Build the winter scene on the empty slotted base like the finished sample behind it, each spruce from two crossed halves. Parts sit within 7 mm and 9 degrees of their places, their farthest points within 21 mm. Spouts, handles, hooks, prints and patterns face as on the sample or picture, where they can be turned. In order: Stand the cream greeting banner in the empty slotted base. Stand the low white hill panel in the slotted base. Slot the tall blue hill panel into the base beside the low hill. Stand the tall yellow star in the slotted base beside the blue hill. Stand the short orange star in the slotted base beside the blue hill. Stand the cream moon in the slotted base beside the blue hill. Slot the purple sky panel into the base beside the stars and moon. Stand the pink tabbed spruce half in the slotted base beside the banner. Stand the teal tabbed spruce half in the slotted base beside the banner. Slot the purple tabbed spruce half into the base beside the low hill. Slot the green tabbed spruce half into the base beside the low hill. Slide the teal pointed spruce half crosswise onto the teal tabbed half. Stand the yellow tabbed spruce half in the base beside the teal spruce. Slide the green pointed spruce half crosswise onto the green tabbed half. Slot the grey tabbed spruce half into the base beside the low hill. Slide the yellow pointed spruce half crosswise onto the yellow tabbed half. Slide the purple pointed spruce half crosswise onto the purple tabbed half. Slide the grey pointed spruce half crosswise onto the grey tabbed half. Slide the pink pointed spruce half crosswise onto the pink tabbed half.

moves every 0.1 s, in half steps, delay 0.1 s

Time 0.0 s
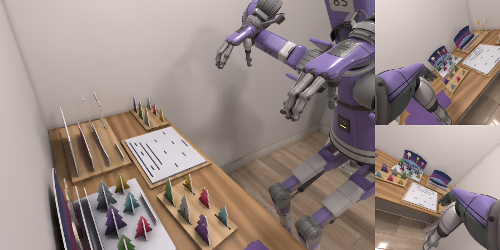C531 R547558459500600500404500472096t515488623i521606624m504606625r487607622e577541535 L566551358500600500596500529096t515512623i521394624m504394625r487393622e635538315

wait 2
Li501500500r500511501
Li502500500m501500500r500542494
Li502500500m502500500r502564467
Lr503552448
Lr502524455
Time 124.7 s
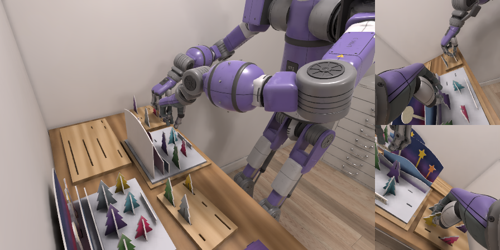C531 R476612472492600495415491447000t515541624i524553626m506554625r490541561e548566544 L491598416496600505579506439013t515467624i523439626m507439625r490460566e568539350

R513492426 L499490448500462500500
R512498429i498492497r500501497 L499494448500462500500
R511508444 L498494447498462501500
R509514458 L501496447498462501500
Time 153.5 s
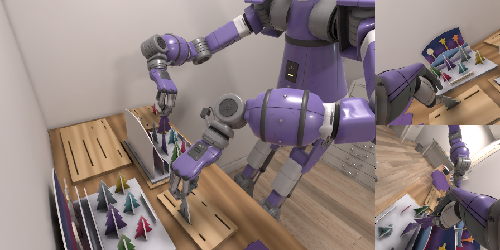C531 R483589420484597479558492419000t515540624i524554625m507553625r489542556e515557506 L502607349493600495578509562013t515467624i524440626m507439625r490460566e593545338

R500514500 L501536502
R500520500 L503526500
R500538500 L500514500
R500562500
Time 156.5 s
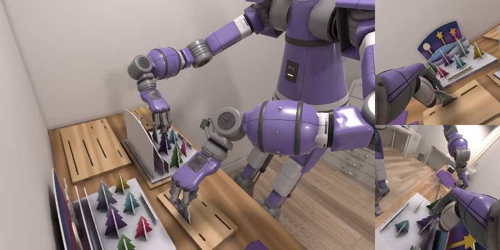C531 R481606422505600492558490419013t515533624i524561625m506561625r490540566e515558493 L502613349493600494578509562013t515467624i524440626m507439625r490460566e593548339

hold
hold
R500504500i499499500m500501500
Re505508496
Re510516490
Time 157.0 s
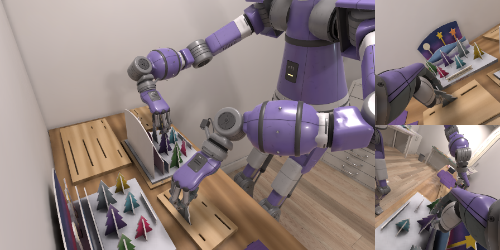C531 R481606422505600492558491419013t515533624i524561625m506560625r490540566e515558493 L502613349493600495578509562013t515467624i524440626m507439625r490460566e593548339

Ri499499501
Rm501502501
Ri499498500
hold
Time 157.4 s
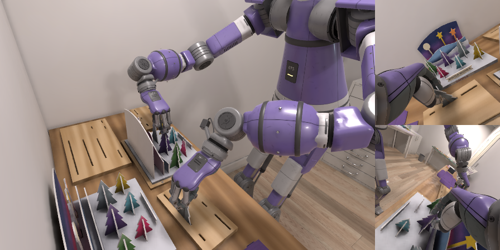C531 R482606422505600492558490419013t515533624i524562626m506560625r490540566e516559492 L502613349493600494578509562013t515467624i524440626m507439625r490460566e593548339

hold
R498492501 L500502500t500497501i500505500m499505500
R500482503i499497499m500503502 L500504500i500506500
R498472507500506500500i499496498m500503501 Lt500496500i500506500m500505500
R497468512500510500500i500499499m499500500 L500500500t500494500i500507500m500505500
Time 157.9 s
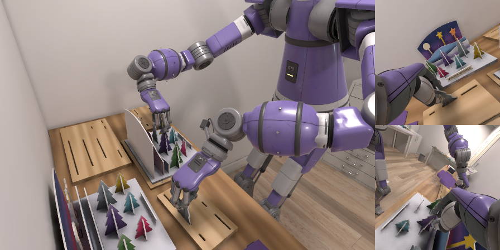C531 R482604423505600492557491419013t515533624i523560626m507562626r490540566e515559494 L502614349493600495578509562006t515465625i524444626m506443625r490460566e593548339

R495472524500518500500i501501500m500499499 L500492500t500494500m500505500
R493480535500524500500 L500482500t500494500m500505500e498486494
R488486548500532500500 L500468503500502500500t501494497i498504498m500502498
R489488556500534500500 L497456510500508500500t501489495i497507497m500503497r500500497
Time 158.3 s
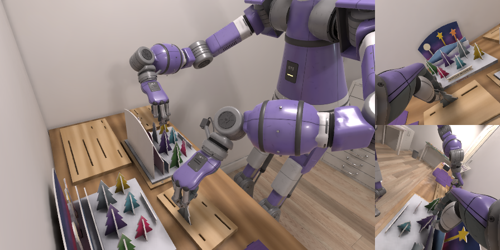C531 R480598428504600492545491411013t515533624i524560625m507561625r490540566e517561504 L502611349493600494578509562000t515462626i525447626m506447626r490460566e593546338

R488490558500536500500i500501500 L494454522500516500500t502484493i497508496m499506496
R488492558499538498500 L488454534500522500500t502485494i498507497r500500497
R487496559499538498500 L484458549502528499500r500500497
R485498561500538500500 L479458560500534500500i498508497
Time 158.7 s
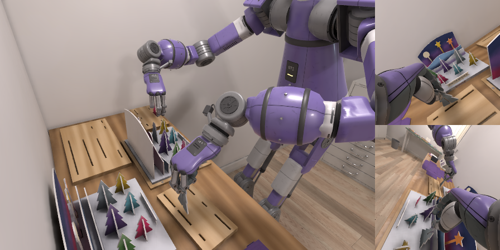C531 R477597440502600491519491402013t515533624i524561625m507561625r490540566e522562518 L500602355492600495585509552000t514461624i524448626m506446625r490460563e592542337

R485498561500540500500 L477462567500538500500t502486495r500500497e478480501
R487498559500538500500 L477466567500538500500
R488500561500538500500 L477468569502538499500r500499497
R488502558500538500500 L478472571502538499500
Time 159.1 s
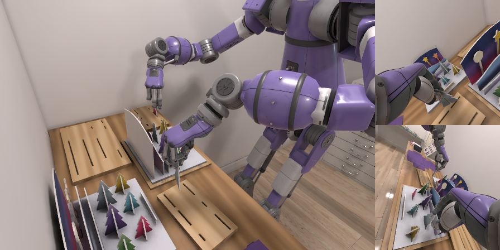C531 R474596453499600491491491401013t515533624i524561625m507561625r490540566e529562531 L496594369492600497596509527000t514461624i523448626m506447625r490460559e587539338

R488504558500538500500 L477474569501538502500
R487506559500538500500 L477476569501538502500r500499498
R485506561500538500500 L478478571500538500500e463484514
R487506559500538500500e534494537 L476478572500538500500e460482517
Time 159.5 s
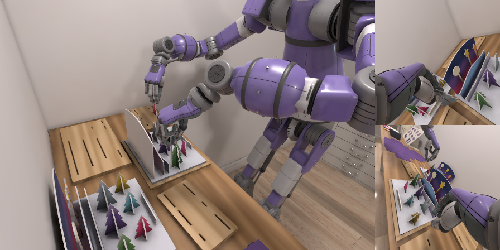C531 R471597466497600491464491407013t515533624i524561625m507561625r490540566e536560541 L491588384491600500600509499000t514461624i523448626m506447625r490458557e580536340

R487510559500538500500 L475480571500538500500e460484520
R487512559500540500500 L477482569502538499500
R487514557500538500500 L477482569503536500500
R487516557500538500500 L475484571501536502500
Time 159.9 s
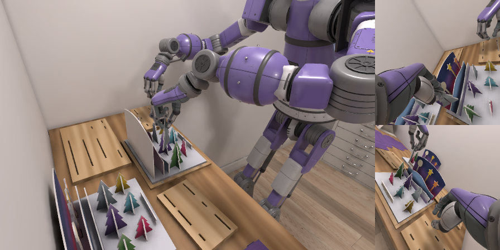C531 R468599478494600492439491421013t515533624i524561625m507561625r490540566e543558548 L486584399492600503596509472000t514461624i523448626m506447625r490458556e571534345

R489522556500536500500 L475486573501538502500
R490524550500534500500 L476488572500538500500
R491530539502528499500 L476492572500538500500
R493530528500522500500 L476492572500538500500
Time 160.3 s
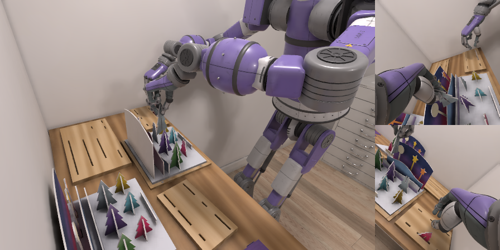C531 R466603490493600494421491439013t515533624i524561625m507561625r490540566e549559551 L481581414493600505585509447000t514461624i523448626m506447625r490458556e562532354

R496528515500514500500 L475496571501538502500e456496552
R499524508501508502500 L475500571501538502500
R500514503 L477506564500534500500
R502506499500502500500 L482512556500530500500
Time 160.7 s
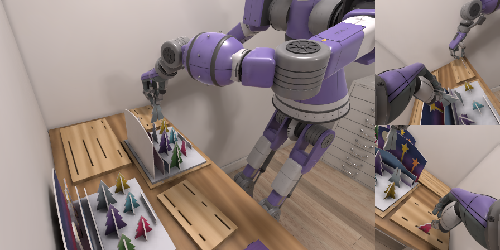C531 R465609493492600495416490447013t515533624i524561625m507561625r490540566e551562550 L475581429494600508567510426000t514461624i523448626m506447625r490458556e553533366

L486520545501524502500
L491526532501520502500
R500500500 L495524516
L498520507498506501500
